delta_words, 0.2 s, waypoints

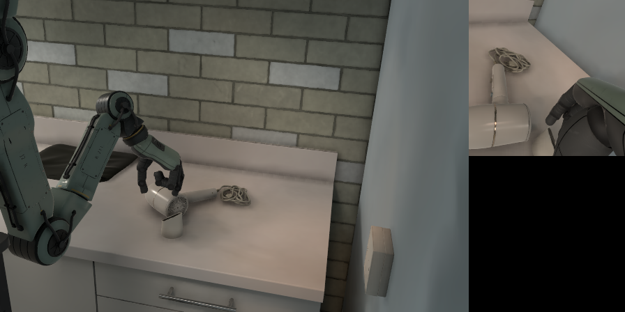R -174 557 1141, -10 99 10, 99 10 8, 40, tips 20 15 149, 20 97 150, 8 53 89, -13 48 80. Camera 671, 2 37 93, 100 -4 0

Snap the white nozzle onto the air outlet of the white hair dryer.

R left 13 down 7 near 17 tipaway 6 cw 13 tipright 4 close 1m500500500r500500499
